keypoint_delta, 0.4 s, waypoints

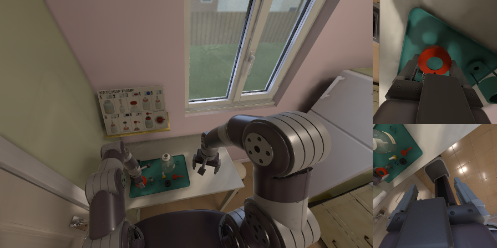R 93 582 304, -1 100 0, 97 1 -23, 94. L -332 933 385, 0 100 -1, -44 1 90, 77. Base. Camera 979, 0 68 73, 100 0 0

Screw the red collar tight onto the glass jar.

R500500500 L565379548482501476515501522 B500500500
